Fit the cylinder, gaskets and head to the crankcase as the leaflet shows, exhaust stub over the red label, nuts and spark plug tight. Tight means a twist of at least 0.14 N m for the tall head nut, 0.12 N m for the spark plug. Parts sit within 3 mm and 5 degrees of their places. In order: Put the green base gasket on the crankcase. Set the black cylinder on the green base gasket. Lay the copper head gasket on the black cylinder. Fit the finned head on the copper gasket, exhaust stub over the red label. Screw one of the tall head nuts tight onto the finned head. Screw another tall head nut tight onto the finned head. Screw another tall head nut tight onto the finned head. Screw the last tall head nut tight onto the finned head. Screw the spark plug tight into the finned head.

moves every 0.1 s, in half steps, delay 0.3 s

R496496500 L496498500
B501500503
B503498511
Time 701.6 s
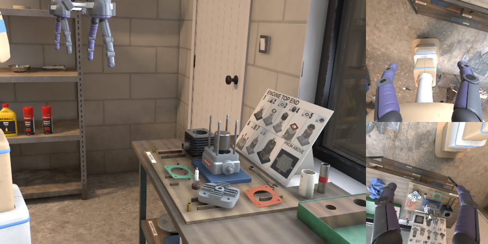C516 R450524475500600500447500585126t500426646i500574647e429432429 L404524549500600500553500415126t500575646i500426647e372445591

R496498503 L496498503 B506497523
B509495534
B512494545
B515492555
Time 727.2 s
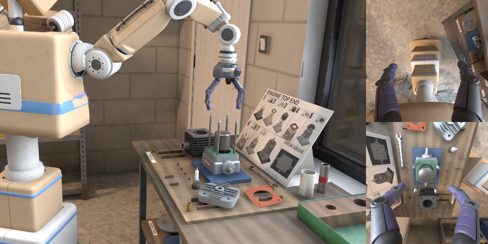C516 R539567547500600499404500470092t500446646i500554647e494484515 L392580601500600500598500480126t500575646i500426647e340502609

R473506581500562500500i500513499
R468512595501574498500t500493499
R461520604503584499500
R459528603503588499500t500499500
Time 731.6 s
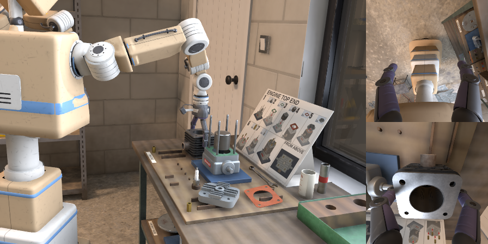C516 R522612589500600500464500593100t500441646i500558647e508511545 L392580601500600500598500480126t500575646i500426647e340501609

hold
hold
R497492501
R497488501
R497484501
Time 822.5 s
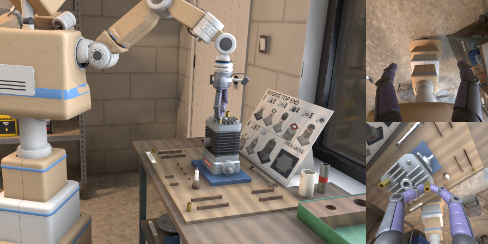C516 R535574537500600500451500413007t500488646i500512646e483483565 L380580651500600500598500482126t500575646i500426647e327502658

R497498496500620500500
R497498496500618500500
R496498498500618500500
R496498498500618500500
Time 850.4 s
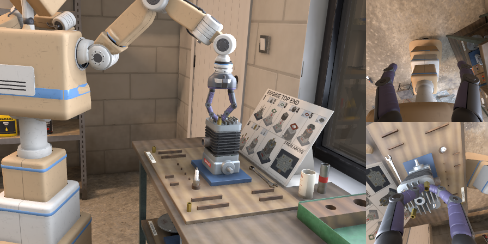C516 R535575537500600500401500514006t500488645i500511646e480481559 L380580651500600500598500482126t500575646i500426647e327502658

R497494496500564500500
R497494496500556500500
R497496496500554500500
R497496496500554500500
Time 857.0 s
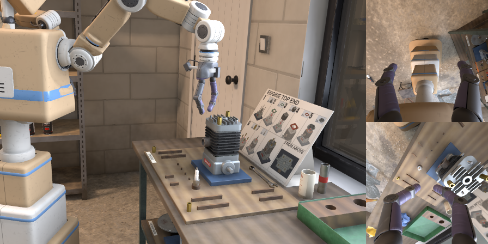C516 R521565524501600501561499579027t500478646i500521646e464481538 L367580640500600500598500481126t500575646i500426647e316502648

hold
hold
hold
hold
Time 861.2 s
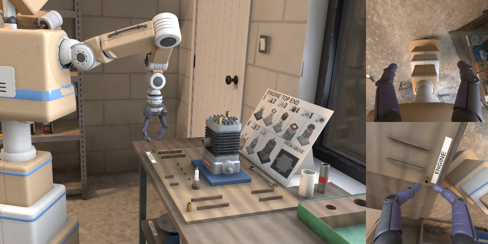C516 R477615595500600500412500452027t500478646i500521646e487507557 L369580641500600500598500481126t500575646i500426647e316501648

R498524499
R498510499
hold
R496498498
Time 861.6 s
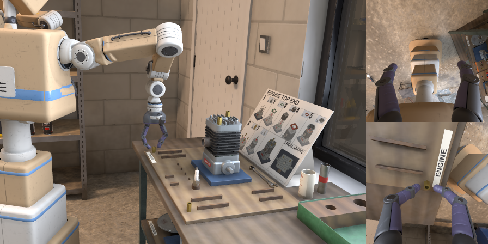C516 R477623595500600500409500459027t500478646i500521646e489515558 L369580641500600500598500481126t500575646i500426647e316501648

hold
Rt500504500i500496500
hold
Rt500504500i500496500
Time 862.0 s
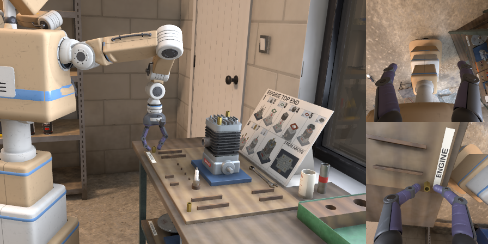C516 R477624596500600500409500459027t500478646i500521646e489517558 L369580641500600500598500481126t500575646i500426647e316501648

Rt500504500i500496500
Rt500504500i500496500
Rt500504500i500496500
Rt500504500i500496500
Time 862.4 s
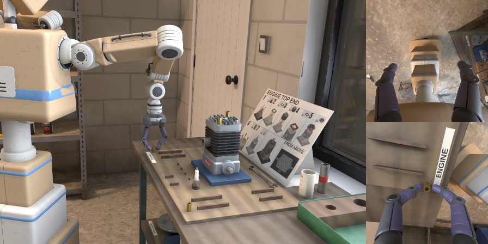C516 R477624596500600500409500459019t500482646i500517646e489517558 L369580641500600500598500481126t500575646i500426647e316501648

Rt500504500i500496500
Rt500501499i500497499
Rt500506497i500490495
Rt500511495i500483492
Rt500512495i500482492
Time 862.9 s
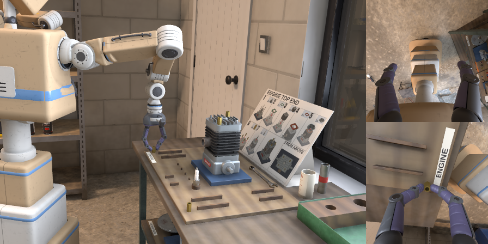C516 R477624596500600500409500459010t500487646i500514647e489517558 L369580641500600500598500481126t500575646i500426647e316501648

Rt500512495
hold
hold
R499470497501496498500
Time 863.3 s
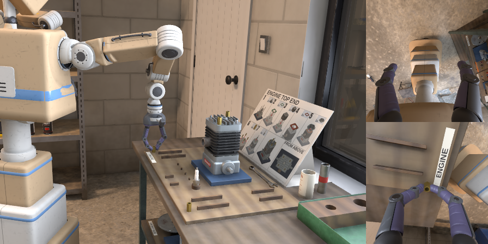C516 R477624596500600500409500459008t500488645i500512646e489517558 L369580641500600500598500481126t500575646i500426647e316501648

R503442495501488498500
R518414485500468500500
R533400473499446502500
R549392461500432500500
R560390453500426500500
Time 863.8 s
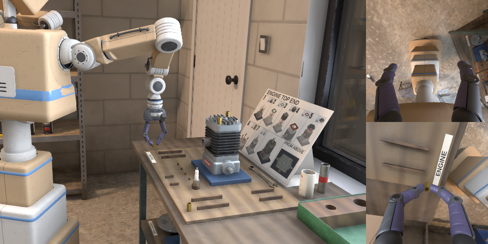C516 R478617595501600500411501454008t500488645i500512646e488511557 L369580641500600500598500481126t500575646i500426647e316501648

R565398449500428500500
R569400449500428500500e445450463
R570402447498426499500e461472467
R571402446497426501500e468474484
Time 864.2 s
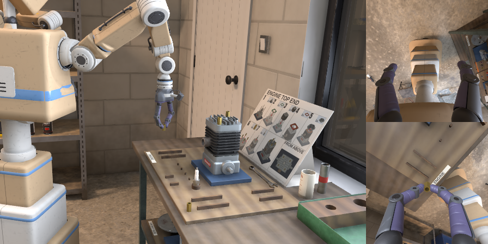C516 R490593586501600501448501415008t500488645i500512646e472486546 L369580641500600500598500481126t500575646i500426647e316501648

R572406444499426502500
R577410440498424499500
R579420436499426497500
R582434431498426499500
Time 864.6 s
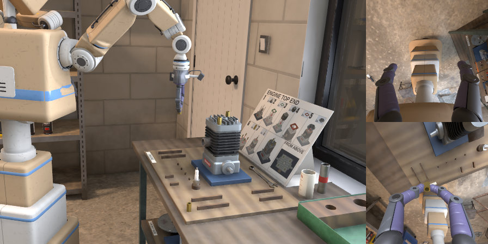C516 R506573575500600501497501400008t500488645i500512646e464479542 L369580641500600500598500481126t500575646i500426647e316501648

R579476427498428499500
R575516427498432499500
R547544448501448498500
R521548475501466498500
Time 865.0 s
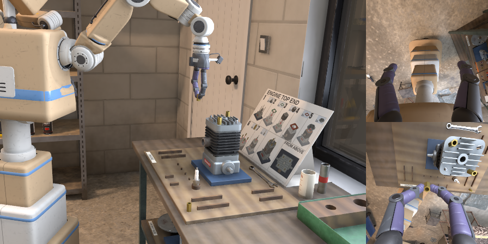C516 R520561563500600500541500409008t500488645i500512646e462476548 L368580641500600500598500481126t500575646i500426647e316501648

R501532494499484497500
hold
hold
hold
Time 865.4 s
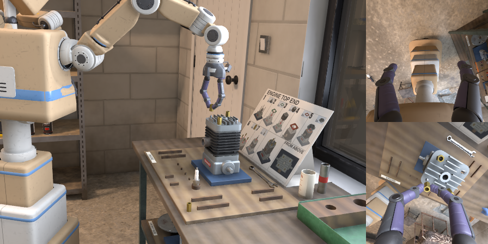C516 R529570554500600501568501427008t500488645i500512646e469481550 L369580641500600500598500481126t500575646i500426647e316501648

hold
hold
R496498498
hold
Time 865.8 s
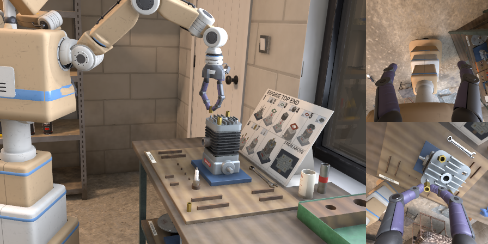C516 R529570554500600500569500427008t500488645i500512646e470482550 L369580641500600500598500481126t500575646i500426647e316501648

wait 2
R496500498
R498502499
R498506499
R498508499
R496508498
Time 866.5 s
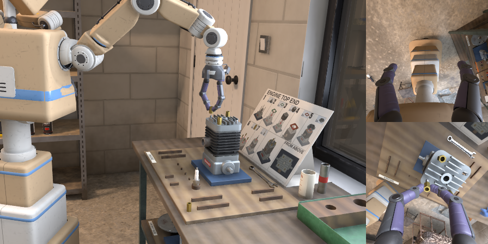C516 R529571554500600500569500427008t500488645i500512646e470482550 L369580641500600500598500481126t500575646i500426647e316501648

R496508498
R496508498
R496506498
hold
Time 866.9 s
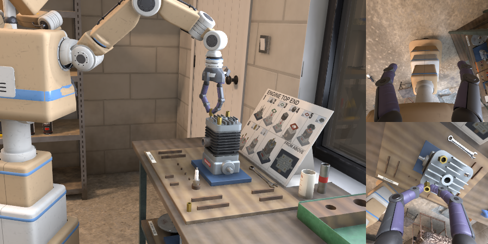C516 R529573554500600500569500427008t500488645i500512646e470483550 L369580641500600500598500481126t500575646i500426647e316501648

hold
R496498498502548501500
R496498498502596501500
R498498499500622500500
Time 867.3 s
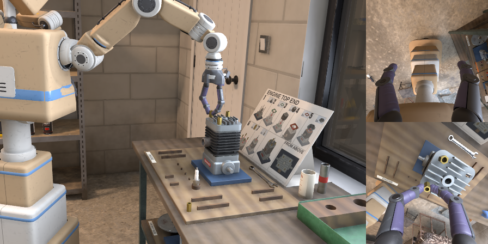C516 R529574554500600500569500427008t500488645i500512646e471483549 L369580641500600500598500481126t500575646i500426647e316501648

R498498499499624502500
R496498498500622500500
R497498496500624500500
R497498496500622500500
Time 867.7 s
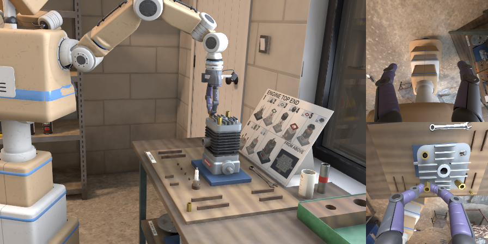C516 R529575554500600500511500401008t500488645i500512646e472486546 L369580641500600500598500481126t500575646i500426647e316501648

R497498496500622500500e518532487
R496498498499622502500
R496498498499622502500e511516501
R497498496500622500500e506504506
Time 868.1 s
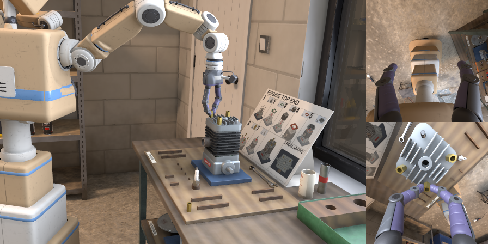C516 R529575554500600501431501428008t500488645i500512646e474490543 L369580641500600500598500481126t500575646i500426647e316501648

R497498496500624500500e503502506
R497498496500620500500e505502507
R497498496499624502500e504500509
R495498497500622500500e507504504
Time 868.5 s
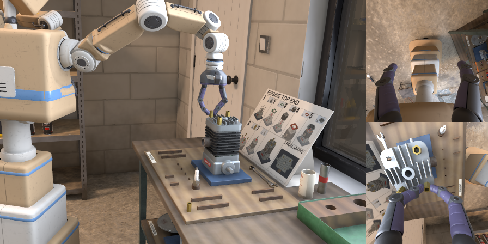C516 R529575554500600501400500507008t500488645i500512646e475493541 L369580641500600500598500481126t500575646i500426647e316501648

R495498497500626500500e505506503
R495498497500622500500e504504505
R495498497500624500500e506502506
R495498497500622500500e504502505
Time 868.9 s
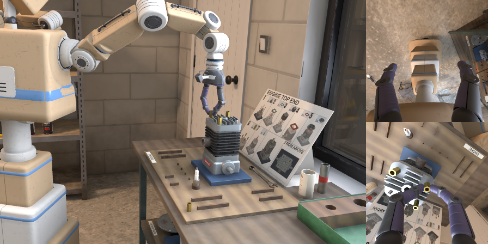C516 R529575554500600500441500581008t500488645i500512646e475493541 L369580641500600500598500481126t500575646i500426647e316501648

R495498497500624500500e504502505
R496498498500624500500e505502507
R496498498500622500500e503500506
R496498498502622501500e503502506
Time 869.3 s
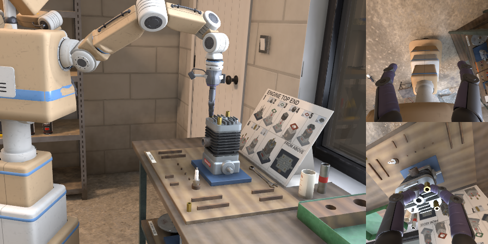C516 R529575554500600500535500594008t500488645i500512646e475493541 L369580641500600500598500481126t500575646i500426647e316502648

R496498498502622501500e505506503
R496498498500624500500e505506503
R496498498500622500500e505506503
R496498498500622500500
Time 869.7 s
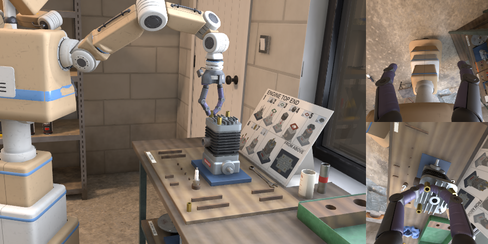C516 R529575554500600501594500533008t500488645i500512646e475493541 L369580641500600500598500481126t500575646i500426647e316501648

R496498498500616500500e510516499
R496498498500576500500
hold
hold
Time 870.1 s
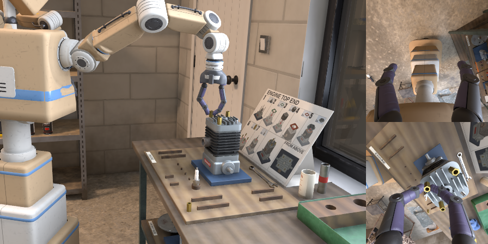C516 R529575554500600500591500459008t500488645i500512646e476494540 L369580641500600500598500481126t500575646i500426647e316502648

R496498498500500500500
hold
Rt500509496i500487495
R496494498t500503499i500496499
R496490498500492500500t500499500i500501500
R496490498500454500500t500497500i500503500
R496492498501410498500t500496500i500503500
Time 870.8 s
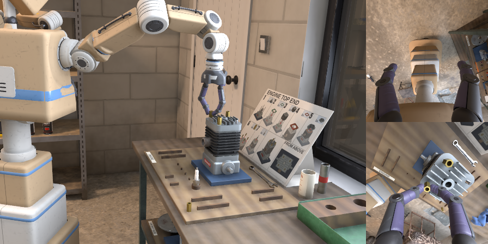C516 R529575554500600500580500440008t500488645i500512646e476495540 L369580641500600500598500481126t500575646i500426647e316501648

R496496498501386498500
R496498498500384500500i500502500
R498498499500384500500
R498496499500380500500e492478523
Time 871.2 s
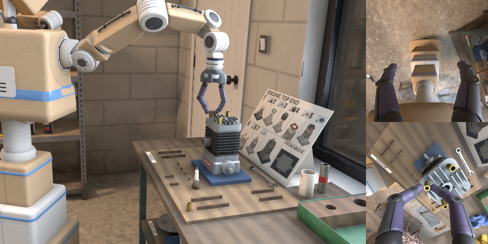C516 R529574554500600500595500468014t500484646i500515646e475493541 L369580641500600500598500481126t500575646i500426647e316501648

R496496498501380498500i500501500
R496496498501380498500t500499500
R496496498502384501500i500501500
R496496498500382500500t500499500
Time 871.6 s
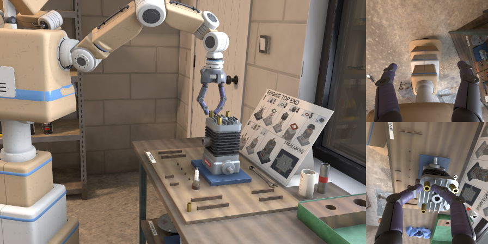C516 R529574554500600500588500548017t500483646i500517646e474489544 L369580641500600500598500481126t500575646i500426647e316501648

R496498498500380500500
R496498498501380498500
R496496498501380498500e497486530
R496496498501382498500
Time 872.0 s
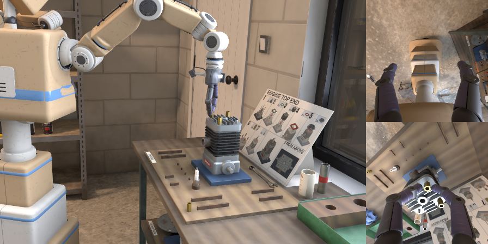C516 R529574554500600500523500597019t500482646i500518646e472485548 L369580641500600500598500481126t500575646i500426647e316501648

R496496498500382500500
R498496499500382500500
R499496497500382500500
R496498498501384498500
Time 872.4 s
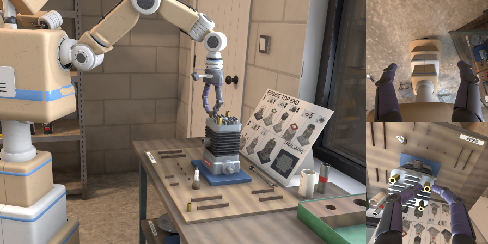C516 R529574554500600500442500582020t500482646i500518646e470482553 L369580641500600500598500481126t500575646i500426647e316501648

R496496498501382498500
R496496498501382498500
R496496498500384500500
R498498499500382500500
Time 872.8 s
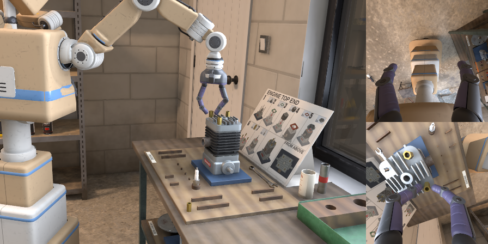C516 R529574554500600500400500500020t500482646i500518646e470480559 L369580641500600500598500481126t500575646i500426647e316501648

R498498499502382501500
R496498498502382501500
R497496496501382498500
R497496496501380498500
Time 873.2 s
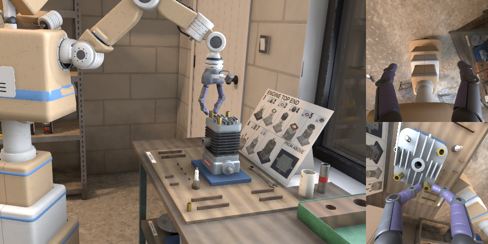C516 R529574554500600500425500434020t500482646i500518646e470480563 L369580641500600500598500481126t500575646i500426647e316501648

R496496498501382498500
R496498498500384500500
R498496499500384500500
R498496499502390501500
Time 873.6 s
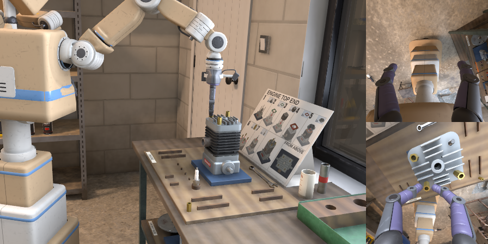C516 R529574554500600500511500401020t500482646i500518646e472482569 L369580641500600500598500481126t500575646i500426647e316501648

R496496498502428501500
R495498497500470500500
hold
hold
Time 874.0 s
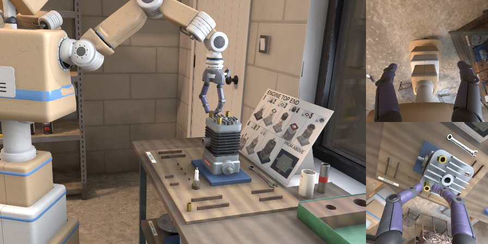C516 R529574554500600500573500431020t500482646i500518646e474484571 L369580641500600500598500481126t500575646i500426647e316501648

hold
hold
R499498497t500505500i500495500
R498500499
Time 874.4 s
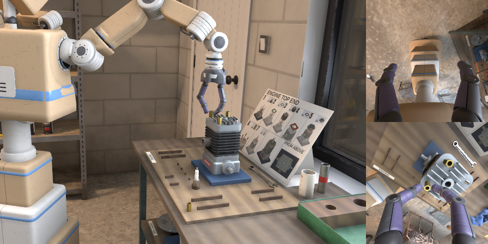C516 R529574554500600500581500442020t500482646i500518646e474485572 L369580641500600500598500481126t500575646i500426647e316501648

Rt500505500
R496498498500508500500t500505500i500495500
R496496498500548500500t500502499i500497499
R496496498500594500500t500506497i500490496
R496496498501618498500t500511495i500483492
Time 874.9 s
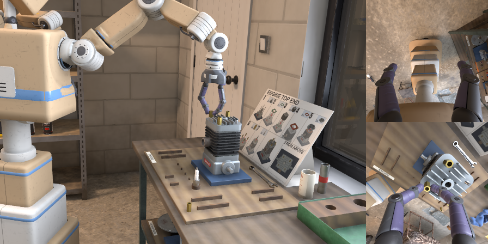C516 R529574554500600500581500442011t500486646i500514647e474485572 L369580641500600500598500481126t500575646i500426647e316501648

R496496498500622500500t500512494i500481491
R496496498500622500500t500513495
R496496498500622500500
R496496498500622500500
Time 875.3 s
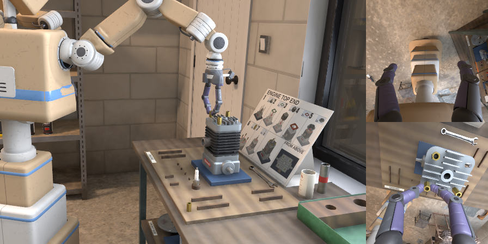C516 R529574554500600500539500408008t500487646i500512646e473483569 L369580641500600500598500481126t500575646i500426647e316501648

R497496496500622500500e500500484
R497496496500624500500
R497496496497624501500
R496496498499622502500
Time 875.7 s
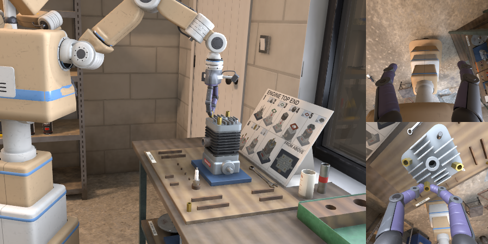C516 R529574554500600501445501416008t500488646i500512646e471481563 L369580641500600500598500481126t500575646i500426647e316501648

R496496498500624500500
R497496496500624500500
R497496496500624500500
R496496498499624502500
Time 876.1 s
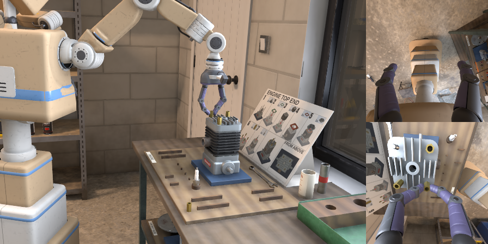C516 R529574554500600500402500478008t500487646i500512646e470480560 L369580641500600500598500481126t500575646i500426647e316501648

R496496498499626502500
R496496498499624502500
R496496498500624500500
R496496498500624500500
